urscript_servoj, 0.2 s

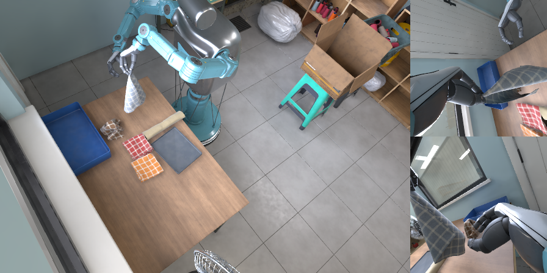R joints 31 66 -46 110 159 -14 -25, 487 -174 165, 2 96 -28, 100 0 8, 28, tips 15 25 124, 22 69 126, 4 68 126. L joints 129 11 -92 97 77 -85 24, 517 8 370, 33 51 -80, -66 73 19, 0, tips 13 -42 125, 17 -52 126, 4 -49 124. Torso joints 256. Base. Camera 932 908 1505, -39 -31 -87, -78 61 13
servoj([0.5383, 1.1531, -0.8062, 1.9255, 2.7792, -0.2404, -0.4381]) # right
rq_move(179) # right
set_thumb([0.015, 0.025, 0.124]) # right
set_index([0.022, 0.069, 0.126]) # right
set_middle([0.004, 0.068, 0.126]) # right
servoj([2.2522, 0.1864, -1.6144, 1.6866, 1.3511, -1.4791, 0.4217]) # left
rq_move(255) # left
set_thumb([0.013, -0.042, 0.125]) # left
set_index([0.017, -0.052, 0.126]) # left
set_middle([0.004, -0.049, 0.124]) # left
set_torso([0.256])
set_base([0.000, 0.000, 0.0000])

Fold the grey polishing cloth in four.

rq_move(180) # right
set_thumb([0.015, 0.026, 0.124]) # right
servoj([2.2521, 0.1863, -1.6144, 1.6862, 1.3513, -1.4791, 0.4209]) # left
set_thumb([0.017, -0.065, 0.116]) # left
set_index([0.019, -0.037, 0.120]) # left
set_middle([0.005, -0.044, 0.122]) # left
